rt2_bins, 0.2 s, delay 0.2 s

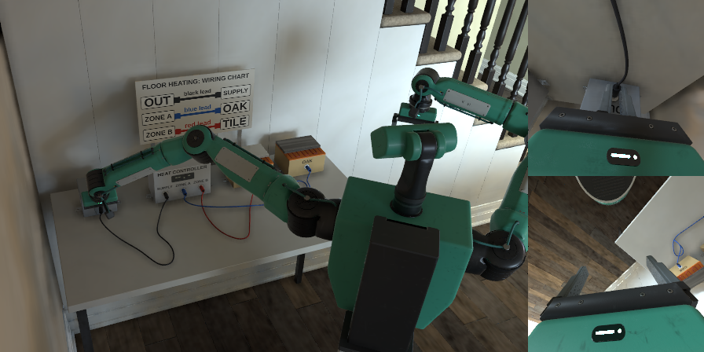R 501 4 393, 0 0 -100, 0 100 0, 110. L 210 998 49, 38 30 -88, -63 77 -1, 14. Base. Camera -1061 95 1226, 80 20 -56, 28 -96 6

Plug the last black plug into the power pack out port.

0 128 129 128 128 128 128 0 130 130 127 129 129 128 255 128 128 128
